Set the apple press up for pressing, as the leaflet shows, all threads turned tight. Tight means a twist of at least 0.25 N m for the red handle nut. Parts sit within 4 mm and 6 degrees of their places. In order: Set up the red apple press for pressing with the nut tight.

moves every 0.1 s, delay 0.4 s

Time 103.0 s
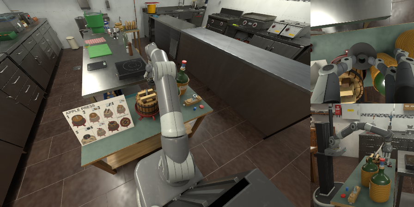C549 R496646454499600506597500525031t500471675i530597676m500525677r470597676e515565353

R494470448
R494481448e508471457
R494491452e508477462
R495502462
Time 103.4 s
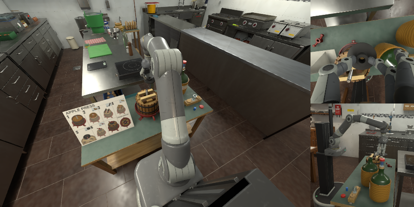C549 R492630437499600506597500525031t500471675i530597676m500525677r470597676e515550340

R494511473
R495513484
R498510493
R500505498
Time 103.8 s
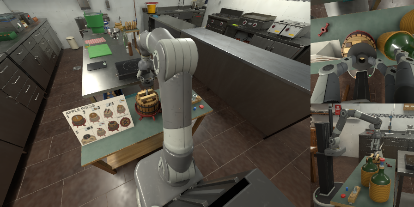C549 R489624414499600506597500525031t500471675i530597676m500525677r470597676e518535317

hold
R500498500
hold
hold
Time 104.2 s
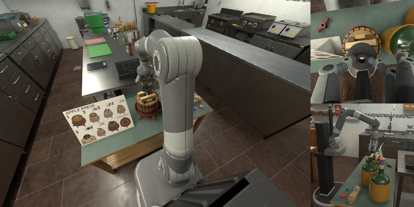C549 R488629410499600506597500525031t500471675i530597676m500525677r470597676e518534315

R500499500
R499501500
R499503500
R499506500
R500509500
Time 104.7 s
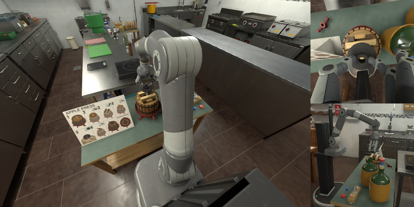C549 R488629410499600505597500525031t500471675i530597676m500525677r470597676e518534315

R500510500
R500511500
R500512499
R500513499
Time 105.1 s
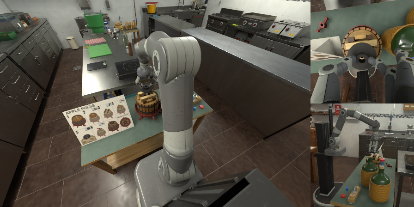C549 R487633410499600505597500525031t500471675i530597676m500525677r470597676e518535316

R500512500
R501511500
R501509500
R500506499
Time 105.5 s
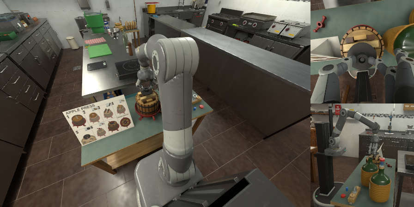C549 R487639410499600505597500525031t500471675i530597676m500525677r470597676e517536318

R500503499
R500500500
hold
R500499500
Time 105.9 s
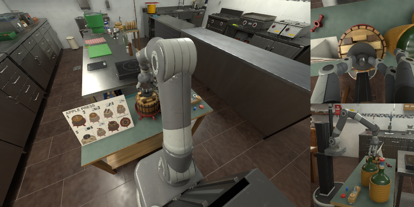C549 R488644410499600505597500525031t500471675i530597676m500525677r470597676e517537320

hold
R500500500t500522492m500468486r500499500
Rt500509498m500486496
R500499499t500499500m500500501r500501500
Rt500498500m500502500r500501500
Rt500501499m500499499
R500496500t500500499m500500499
R500490500t500496500m500503500
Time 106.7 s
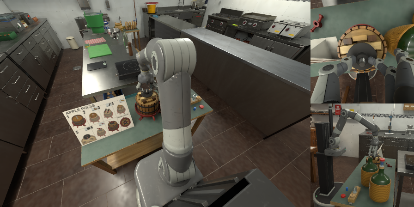C549 R487644410499600506597500525033t500470675i530597676m500526677r470596676e517537320

R500480501t500490500i500513492m500510500r500513492
R498471502t500492501i500517490r500520487
R494471505500501500500i500516490m500506501r500520487
R488475509500502500500i500515489r500514489
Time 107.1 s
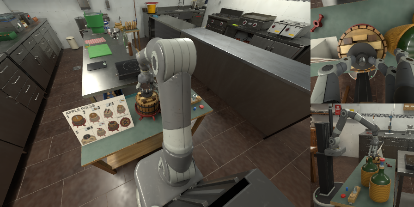C549 R487643410499600505597500525036t500469675i530597676m500528677r470598676e517536319

R477485514499503500500i500511491r500508493
R466494517499505499500i500508493r500504496
R455503519499507499500r500505496
R447510518500510500500r500508493
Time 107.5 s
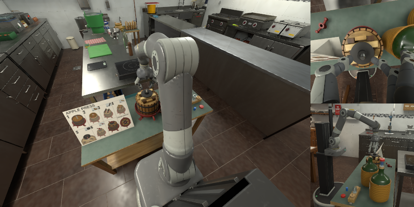C549 R486632411499600506597500524053t500461676i530613667m500537678r470615665e517535317

R444518515500512501500i500501499r500505496
R444522512499513501500
R445527508499515500500
R448532505500516500500
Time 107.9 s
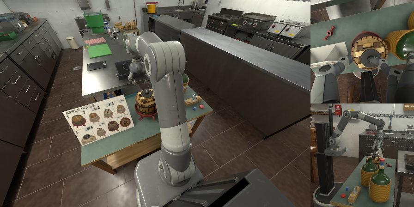C549 R469629419500600504599499515054t500461676i530624658m500538678r470621661e507544329

R451536502500516501500
R454540500500516501500e474532515
R458545499500515501500e476532513
R462548498500514501500
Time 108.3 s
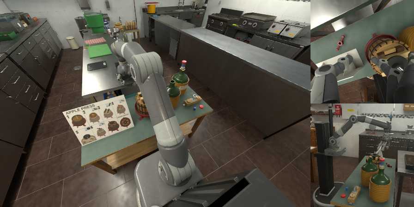C549 R445640423501600502600499493054t500460676i530624657m500538678r470624657e492557338

R466550496500513501500
R470553496500511501500
R476551496500509502500
R481548496500507502500
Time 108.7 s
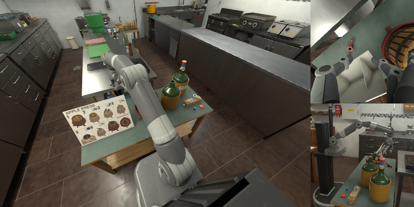C549 R425658423502600501595499470054t500460676i530624657m500538678r470624657e479573344

R486540496501504501500
R491533497
R495522499500501501500
R498514500
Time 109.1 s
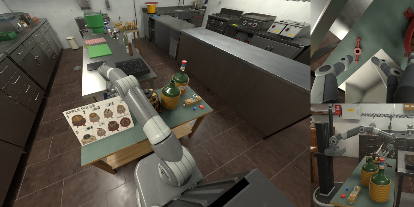C549 R413681421501600499589499454054t500460676i530624657m500537678r470624657e471588347

R500507500
hold
hold
hold
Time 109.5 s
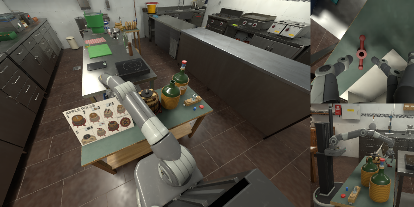C549 R409694420500600499588500452054t500460676i530624657m500537678r470624657e468594348

R500504500
R500509500501500500500
R500515500
R500517499t500504500m500496500
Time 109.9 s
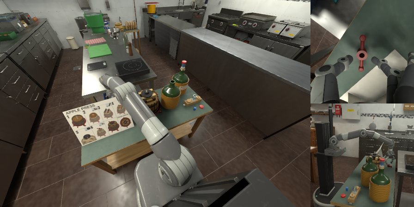C549 R409695420500600500588500452054t500460676i530624657m500537678r470624657e468594348

R500515500t500512500m500488500
R500510500t500512500m500488500
R500505500t500503499m500496499
R501502500t500510497i500496504m500485495r500497502
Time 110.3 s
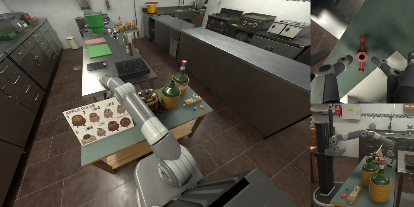C549 R409700420500600500588500452054t500461676i530624657m500537678r470624657e468597348

R501501500t500519493i500493506m500472488r500494505
Rt500526490i500493506m500463483r500493506
Ri500492506r500492506
R500499500t500525491i500492506m500463484r500492506
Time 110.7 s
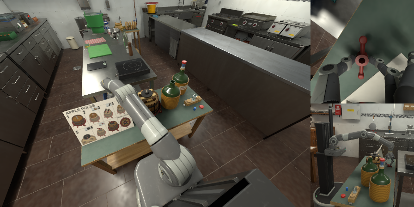C549 R409703420500600500588500452036t500469676i530624657m500528678r470624657e468598348

R500495500i500492506r500492506
R501490500t500520493i500492505m500471488r500492505
R504484500500499500500t500514496i500492505m500478492r500492505
R508481499500498500500t500517495i500492505m500474490r500492505
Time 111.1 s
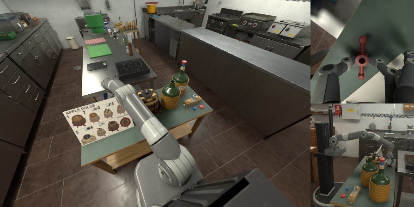C549 R409704420500600500588500452031t500471675i530615664m500525677r470615665e468598348

R514473498500495500500t500520493i500492505m500470487r500492505
R520467497500490500500t500523491i500494503m500466485r500494503e517466498
R523459497500481500500t500525490i500498501m500463483r500498501e522463498
R523456497499473499500i500499500r500499500e523465496
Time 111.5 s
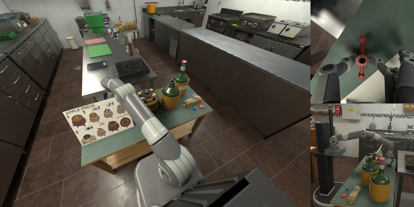C549 R410699420500600500588500453032t500471675i530606671m500526677r470606671e469593348

R520455498499469499500i500498501r500498501
R517458499499466500500t500524491
R515461500499464500500
R514463500500464499500
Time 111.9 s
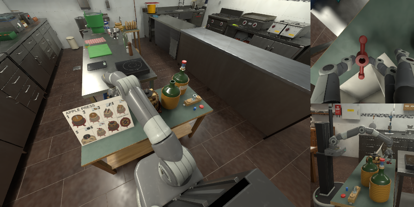C549 R419684419500600501596500473031t500471675i530599675m500526677r470599675e478577346

R513465500500464499500
R513466500499463500500
R515468500499463500500
R516470499499463500500
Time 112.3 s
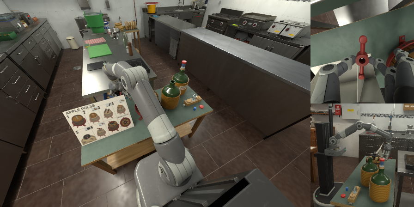C549 R426667418500600501597500525031t500471675i530597676m500526677r470597676e486567344

R518471499500463500500
R521473499500464500500
R524476497499463499500
R525478497500463499500e523487496
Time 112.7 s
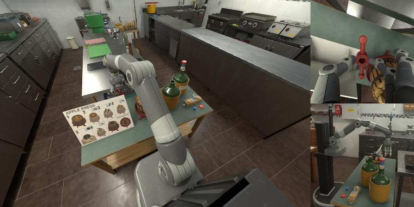C549 R432652418500600500568500573031t500471675i530597676m500526677r470597676e493561342

R528480496500464500500
R532481496499464500500
R534483495499464500500
R535485494499464500500
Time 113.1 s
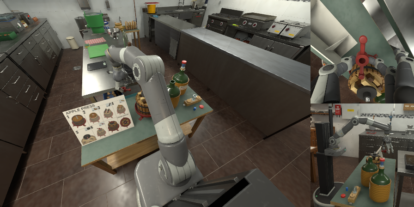C549 R442641417500600500518500598031t500471675i530597676m500526677r470597676e503554340

R540486493500465499500
R544488492500467499500
R545490491499472500500
R544492492499477500500
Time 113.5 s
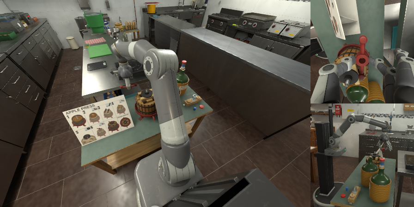C549 R454635416500600500470500595031t500471675i530597676m500526677r470597676e511549337

R538496493500485499500
R530498494500492499500
R520500496
R511502498499499500500
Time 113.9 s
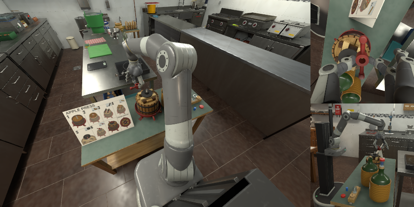C549 R475629412499600500425499566031t500471675i530597676m500526677r470597676e525540327

R505502499
hold
hold
hold
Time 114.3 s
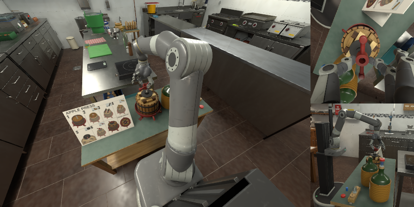C549 R487629410500600501418500557031t500471675i530597676m500526677r470597676e528538323

hold
R500500501500501500500
R500503501
R500505501
R500506500
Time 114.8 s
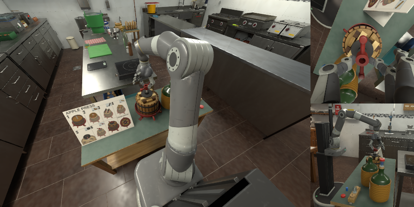C549 R487630410500600500418500557031t500471675i530597676m500526677r470597676e528538323

R500506500
R500505499
R500503499
hold
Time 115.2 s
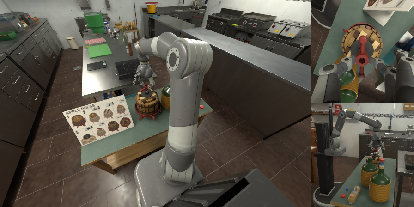C549 R487632410500600500418500557031t500471675i530597676m500526677r470597676e528538324

R500499499500502500500m500464484r500499500
R500499499500509500500
R500499499500517500500
R500499499500528500500r500498500
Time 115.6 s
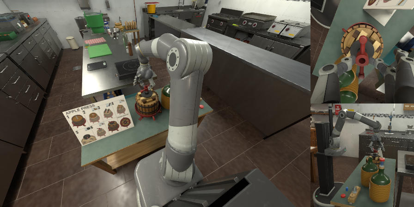C549 R487634410500600500418500557031t500471675i530597676m500525677r470597676e528538324

R500499499499538500500e497500499
R499499499499545500500
R499499499500548500500
R499499499500549500500
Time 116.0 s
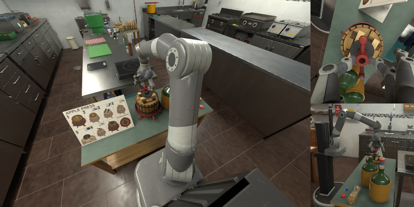C549 R488634410500600500436499577031t500471675i530597676m500525677r470595676e527538323

R499499499500550500500
R499499499500550500500
R499499499500549500500
R498499500500546500500
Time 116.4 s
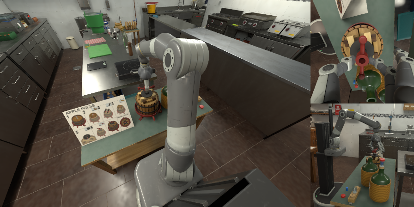C549 R488634410500600500502500600031t500471675i530597676m500526677r470594676e525537323

R498499500500542500500
R499499500500533500500e498499499
R499499500500524500500
R499499500500514500500
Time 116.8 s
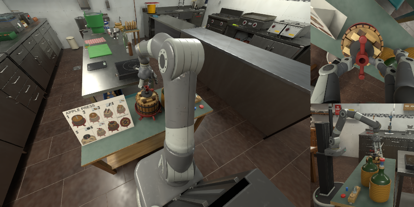C549 R488634410500600500563500578031t500472675i530597676m500526677r470594676e522537321

hold
hold
R499500501t500522493i500499500m500469490
Rt500513497m500479493
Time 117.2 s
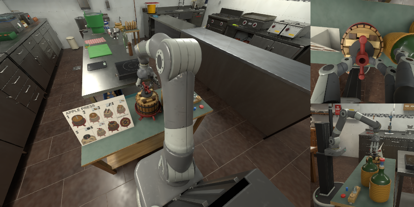C549 R488634410501600500591499540031t500472675i530597676m500526677r470594676e520537321

Rt500495506i500498501m500495502r500499501
Rt500463508i500496502m500524507r500498502
Rt500445503i500495502m500559501r500497502
Rt500445495m500550499
hold
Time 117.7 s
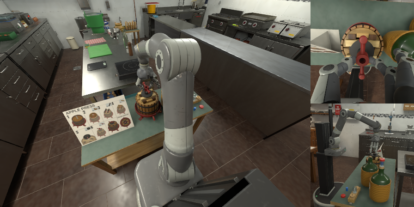C549 R487634410501600500592499540031t500472675i530596676m500527678r470594676e520537321

Rm500517495
Rt500494498
Rt500496499
R503500506500498500500t500498499
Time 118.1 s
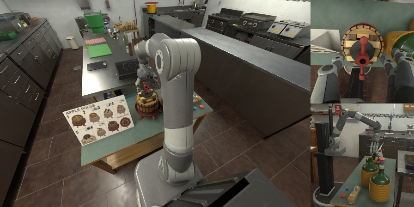C549 R487634410500600500592500540135t500419680i530591678m500577682r470591678e520537321

R506501516500495500500
R511502527500491500500
R515501534500488500500
R515500537500485500500
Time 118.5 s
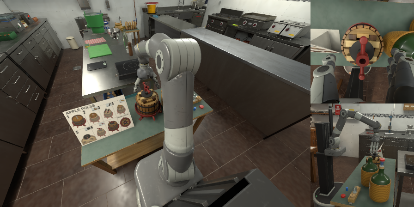C549 R487634410500600500592500540152t500408677i530591678m500589678r470591678e520537321

R512500538500482500500
R514501537500482500500
R519501534500482500500
R525500522501484500500
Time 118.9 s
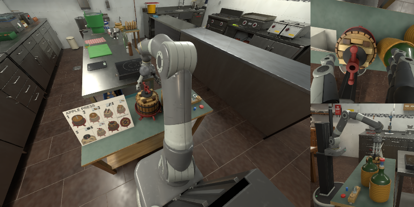C549 R492635423500600500584500554152t500408676i530591678m500590678r470591678e521544333

R531500508501488500500
R529500490501492500500
R525500476
R515500467500499500500t500501501e512477471
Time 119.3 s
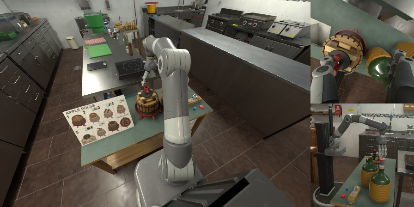C549 R500635438500600499566500575152t500406675i530591678m500590678r470591678e524553343

R502499462
R488500465
R475500471
R466500483t500498499
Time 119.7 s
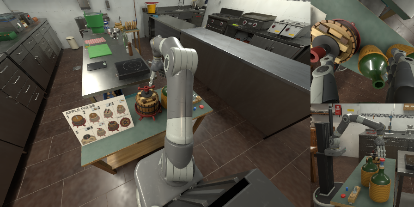C549 R511635432500600500558500581152t500408676i530591678m500590678r470591678e529545335

R463500496
R465501511
R470501523t500498499
R481501532t500498499
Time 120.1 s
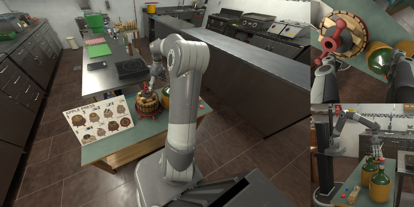C549 R505635419500600501558499581152t500409677i530591678m500590678r470591678e527539326

R494501537t500499499
R510501535
R523501531
R532501520
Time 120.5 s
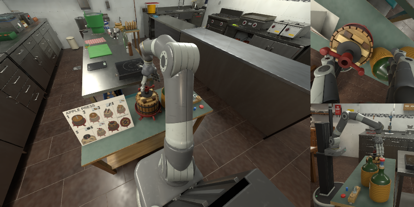C549 R492635423500600500558500581152t500407676i530591678m500590678r470591678e523543332

R537501507t500502501e518500501
R537500493t500503501
R532499480
R520500469t500502501
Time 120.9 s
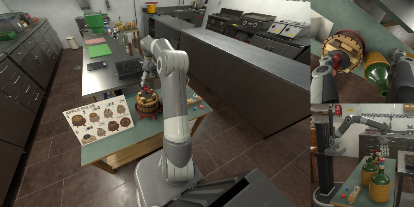C549 R496636439500600499558500581152t500405675i530591678m500590678r470591678e523554345

R508500463
R494500463
R481500467
R470500478t500498499
